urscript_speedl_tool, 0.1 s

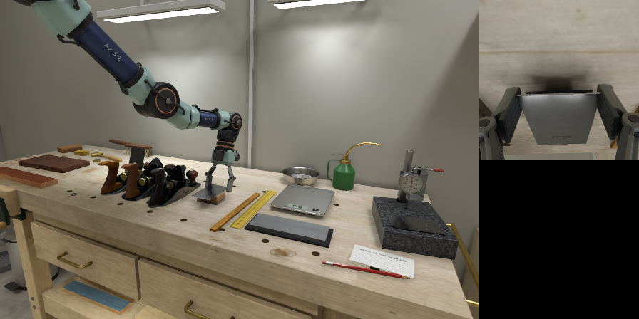R -72 359 964, -15 94 -30, 90 0 -44, 72. Base. Camera 391, 0 26 97, 100 -1 0

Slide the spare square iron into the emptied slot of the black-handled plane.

speedl(in_tool([-0.014, 0.000, -0.038, 0.00, 0.13, 0.00]), a=5)
rq_move(95)
set_base([0.000, 0.000, 0.00])
